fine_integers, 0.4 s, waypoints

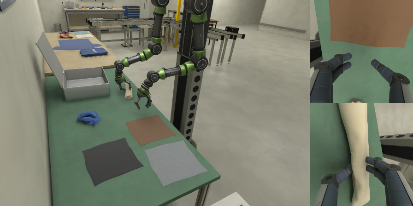R 357 -239 28, -54 18 -82, -78 25 57, 16, tips 0 -16 145, 12 17 146, -12 17 146. L 399 172 83, 0 0 -100, 100 0 0, 46, tips 0 32 145, 12 -31 147, -12 -31 146. Base. Camera 907 1238 817, -42 -75 -51, -88 47 4
35706,-23915,2781,15894,-21871,-6838,1620,0,-1618,14456,1152,1709,14630,-1151,1714,14624,39858,17156,8256,-22236,-22152,-44,4578,0,3201,14537,1152,-3075,14658,-1151,-3100,14637,0,0,0

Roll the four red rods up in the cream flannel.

36076,-24001,2921,16154,-22197,-6433,8521,0,-5844,14377,1151,4609,14630,-1152,4614,14624,39787,17211,8282,-22238,-22154,-45,4611,0,3212,14482,1152,-3141,14638,-1152,-3111,14630,-5,-3,0
